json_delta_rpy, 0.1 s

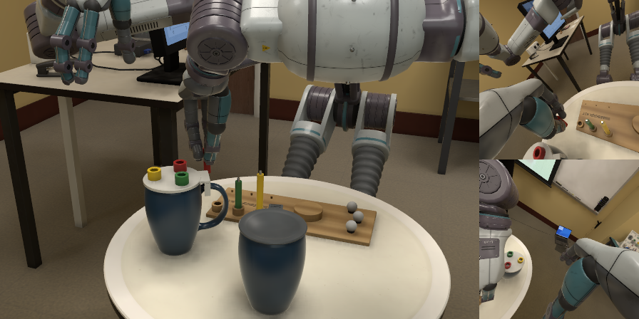R 646 -253 280, 0 0 -100, 100 0 0, 119, tips 21 -13 152, 30 130 154, 6 130 155. L 606 -91 137, 0 0 -100, 70 72 0, 1, tips 22 -48 153, 34 -70 154, 9 -69 154. Camera 1346 269 474, -85 -35 -40, -38 93 1

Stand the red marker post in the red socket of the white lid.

{"right": {"position": {"x": 0.0, "y": 0.1, "z": 0.0}}, "left": {"position": {"x": 13.0, "y": -2.1, "z": 17.3}, "grip": 0.00}}
